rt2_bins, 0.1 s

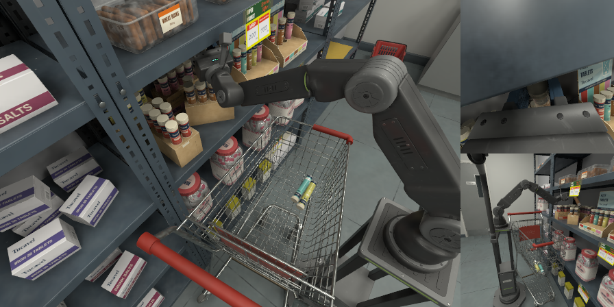R 688 -51 1206, 83 -40 39, -43 -90 -2, 33. Camera 215 395 1505, 42 -47 -78, -79 -62 -5

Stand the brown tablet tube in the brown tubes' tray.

0 133 126 125 131 137 130 255
